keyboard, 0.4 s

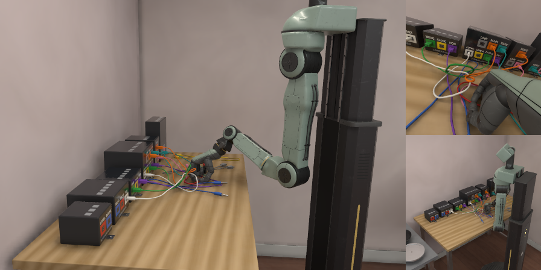R -12 522 1462, -12 95 -30, -93 0 37, 0, tips 23 44 129, 25 62 130, 8 52 79, -13 49 71. Base. Camera 525, 0 20 98, 100 -1 0

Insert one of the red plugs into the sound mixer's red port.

> d4 r9 middle 0 1 -1 ring 0 2 -2
